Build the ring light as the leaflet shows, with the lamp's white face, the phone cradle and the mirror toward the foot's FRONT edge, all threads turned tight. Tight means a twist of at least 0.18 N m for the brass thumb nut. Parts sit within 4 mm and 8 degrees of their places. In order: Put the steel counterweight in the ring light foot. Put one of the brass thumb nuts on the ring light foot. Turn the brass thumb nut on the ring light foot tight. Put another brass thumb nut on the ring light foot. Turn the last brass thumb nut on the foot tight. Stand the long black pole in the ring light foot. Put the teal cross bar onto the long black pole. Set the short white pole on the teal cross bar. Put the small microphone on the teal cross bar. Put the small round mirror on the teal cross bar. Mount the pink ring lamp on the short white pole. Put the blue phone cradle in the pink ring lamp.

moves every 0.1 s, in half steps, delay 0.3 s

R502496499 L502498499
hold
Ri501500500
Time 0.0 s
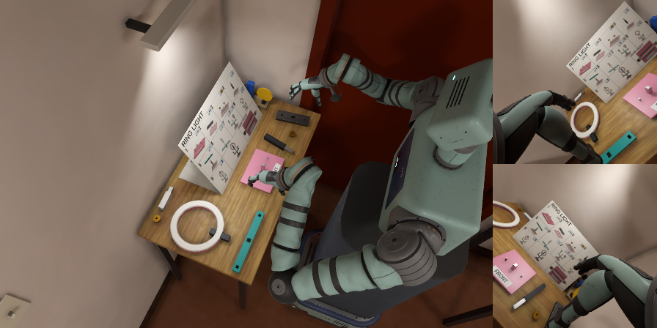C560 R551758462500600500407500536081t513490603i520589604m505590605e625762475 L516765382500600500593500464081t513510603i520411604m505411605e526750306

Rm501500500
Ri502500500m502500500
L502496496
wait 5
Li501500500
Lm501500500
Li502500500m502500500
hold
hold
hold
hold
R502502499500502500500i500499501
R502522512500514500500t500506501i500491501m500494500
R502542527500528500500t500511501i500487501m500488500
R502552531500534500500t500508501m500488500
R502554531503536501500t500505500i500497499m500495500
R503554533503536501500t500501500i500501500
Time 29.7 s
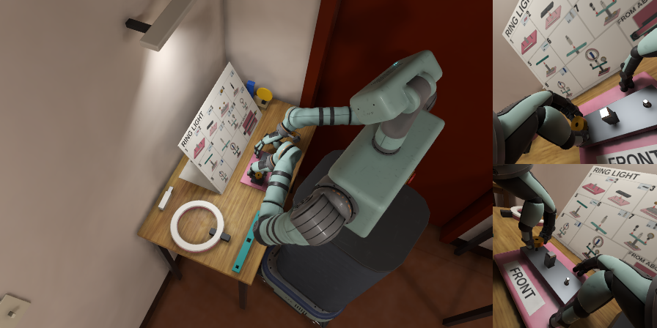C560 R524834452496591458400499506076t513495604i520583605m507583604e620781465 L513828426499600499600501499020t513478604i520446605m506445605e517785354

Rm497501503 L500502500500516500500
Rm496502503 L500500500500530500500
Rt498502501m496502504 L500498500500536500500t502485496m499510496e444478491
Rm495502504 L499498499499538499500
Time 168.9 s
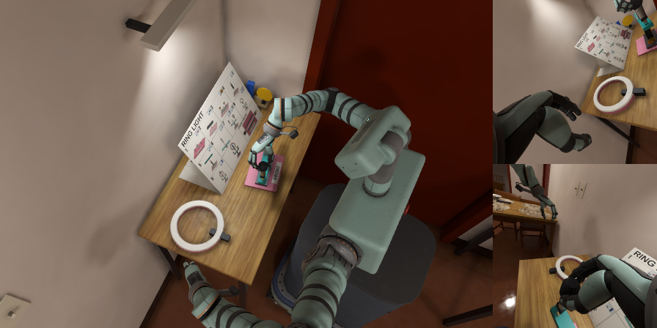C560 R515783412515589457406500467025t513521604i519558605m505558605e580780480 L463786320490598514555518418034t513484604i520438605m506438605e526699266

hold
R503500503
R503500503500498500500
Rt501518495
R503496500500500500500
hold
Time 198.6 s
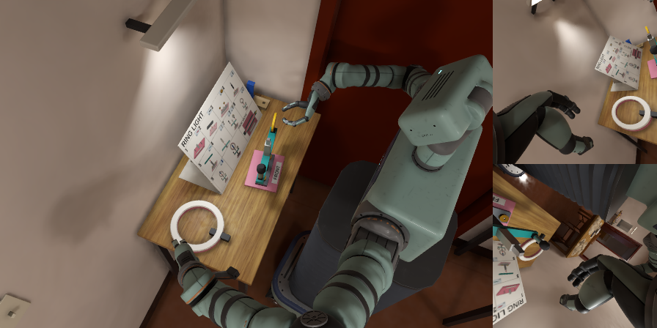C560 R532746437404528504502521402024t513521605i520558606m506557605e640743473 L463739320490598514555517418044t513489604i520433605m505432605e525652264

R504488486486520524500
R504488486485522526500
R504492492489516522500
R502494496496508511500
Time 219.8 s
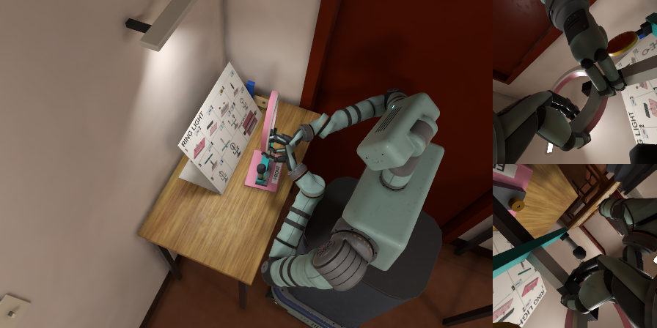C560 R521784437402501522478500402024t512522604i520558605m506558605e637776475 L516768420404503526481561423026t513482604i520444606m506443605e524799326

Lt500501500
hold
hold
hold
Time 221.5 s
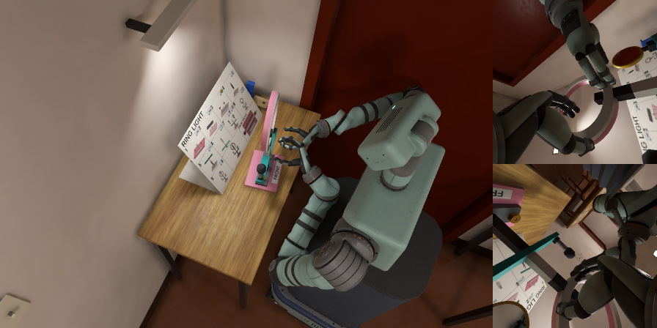C560 R536780442404505527473495404047t512510604i520569605m506569605e653769474 L528767417404503526481561423048t513491604i520431606m506431605e530802327

R508474572477520491500
R504478567477522491500
R498484564478522489500 L500498497
R492490559478522489500
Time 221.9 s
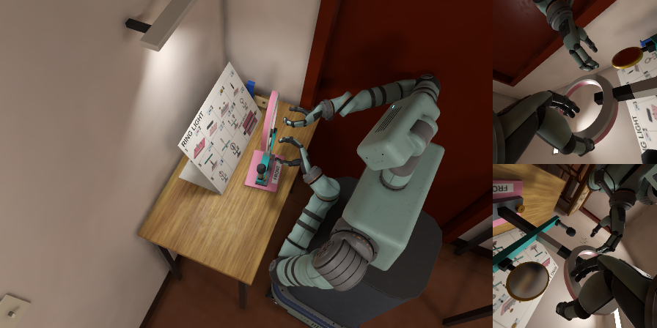C560 R539774458409517537461485409047t512510604i520569605m506569605e659757476 L528767417404503526481561423048t513491604i520431606m506431605e530802327

R488494554477522488500e488532495
R486498548477522488500e481544493
R482504544477522488500
R476510540474524488500
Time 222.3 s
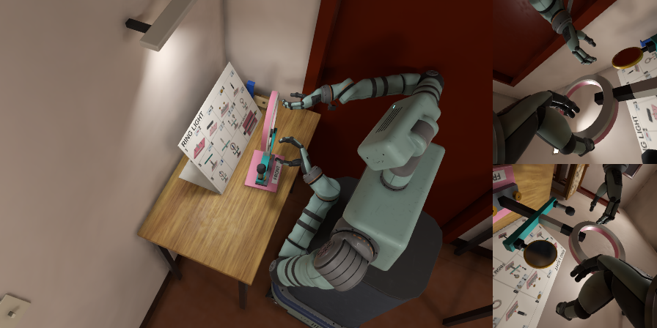C560 R539771476418534547444472422047t512510604i520569605m506569605e660755477 L528767417404503526481561423048t513491604i520431606m506431605e530802326

R474512537474524488500
R473514536476522486500
R471516534476522486500
R471516534474524488500
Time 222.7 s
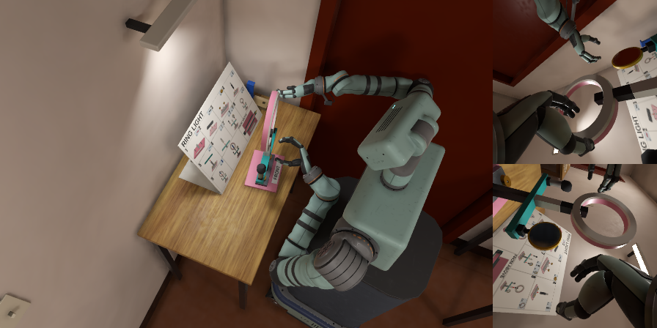C560 R535773486431550552429465439047t512510604i520569605m506569605e653765475 L528767417404503526481561423048t513491604i520431606m506431605e530802326

R471516537477524488500
R471516537477522488500
R471516537474522488500
R471516537474522488500
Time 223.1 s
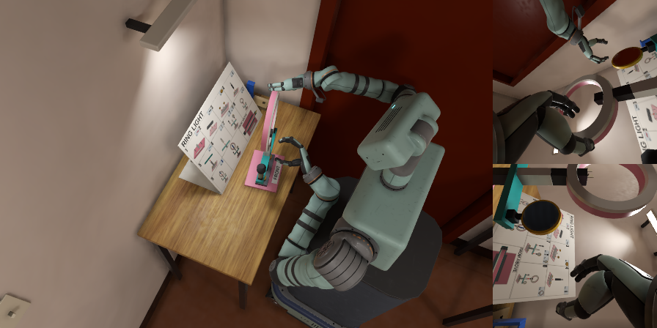C560 R530778494444565551418463457047t512510604i520569605m506569605e642772476 L528767417404503526481561423048t513491604i520431606m506431605e530802326

R471516537476522486500
R473516536476522486500
R473516536476524486500e440500506
R471516537476524486500
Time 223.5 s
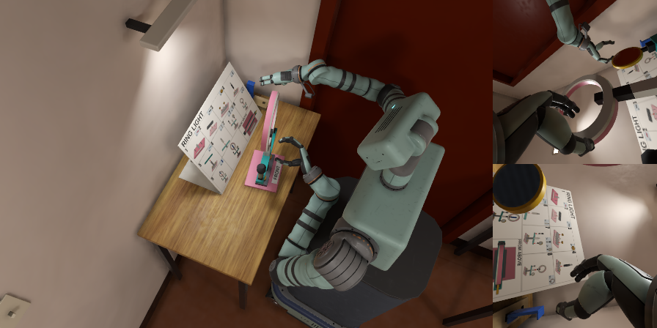C560 R523783504461581544408465481047t512510604i520569605m506569605e631773479 L528767417404503526481561423048t513491604i520431606m506431605e530802326

R470516536474522488500
R471516537475522489500
R472518539477522488500
R472518539476522486500
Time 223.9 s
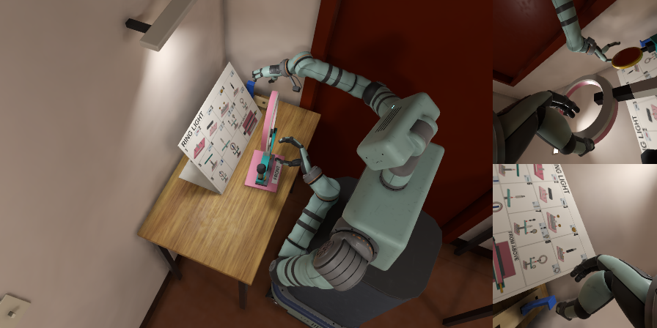C560 R517789512477592533403474504047t512510604i520569605m506569605e618772481 L528767417404503526481561423048t513491604i520431606m506431605e530802327

R471516537476522486500
R474520535478522489500
R477524529482518491500
R485532520489512493500
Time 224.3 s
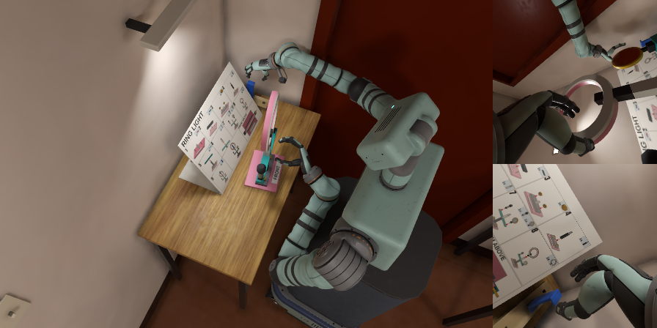C560 R511794521490598516404486524047t512510604i520569605m506569605e603768482 L528767417404503526481561423048t513491604i520431606m506431605e530802327

R493536511495508497500
R498524504499504498500
hold
hold
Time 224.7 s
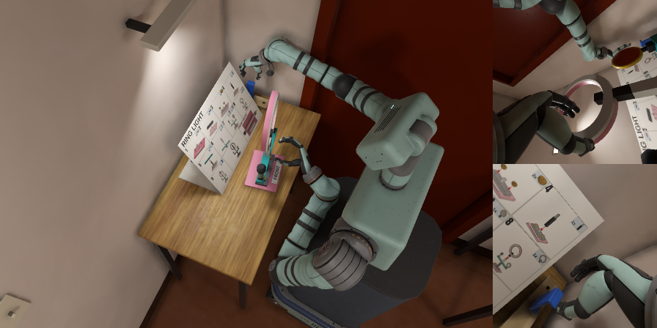C560 R506800527499600502407498538047t512510604i520569605m506569605e590763480 L528767417404503526481561423048t513491604i520431606m506431605e530802327

R502496496500500500500
hold
R500498497
R503510497
R505524496500502500500
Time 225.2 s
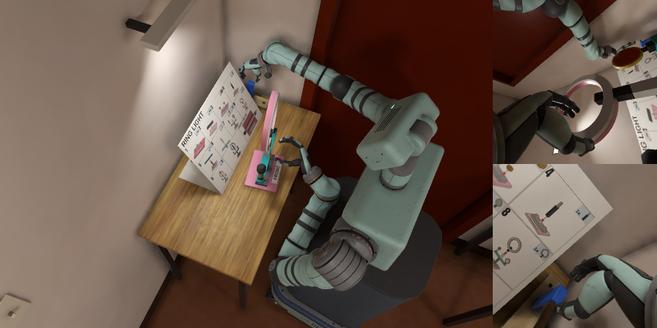C560 R505804528500600501408499539047t512510604i520569605m506569605e588763479 L528767417404503526481561423048t513491604i520431606m506431605e530802327

R503528497
R500524497
R502514496500500500500
hold
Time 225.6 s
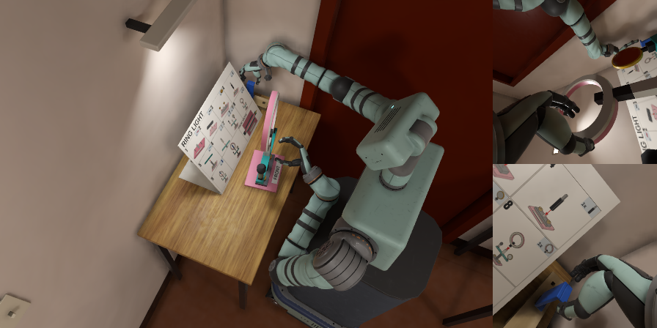C560 R506808528500600501408500540047t512510604i520569605m506569605e588764479 L528767417404503526481561423048t513491604i520431606m506431605e530802327

hold
R500494497
hold
Rt500503500i500498500m500498500
Rt500506500i500495500m500495500
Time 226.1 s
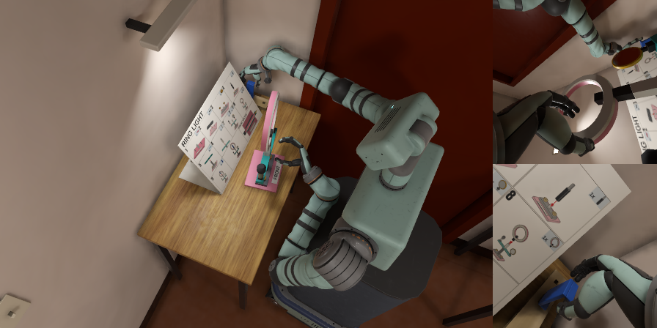C560 R506811528500600501408500540047t512510604i520569605m506569605e588765478 L528767417404503526481561423048t513491604i520431606m506431605e530802327

hold
Ri500495500m500495500
Rt500504500i500495500m500495500
Ri500495500m500495500
Rt500503500i500495500m500495500
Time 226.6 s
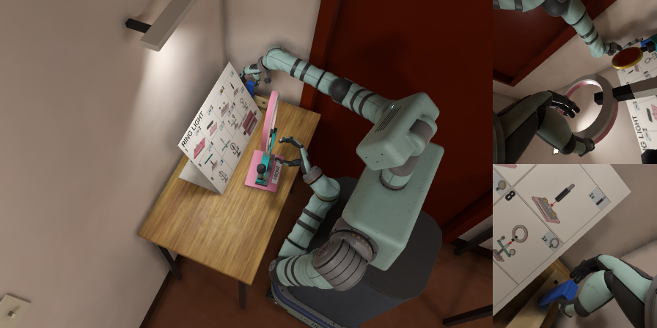C560 R506811528500600501408500540038t512514604i520565605m506565605e588765478 L528767417404503526481561423048t513491604i520431606m506431605e530802327

Rt500503500i500495500m500495500
Rt500499500i500495500m500495500
Rt500501500i500499500m500499500
Rt501508499i500497499m500498499
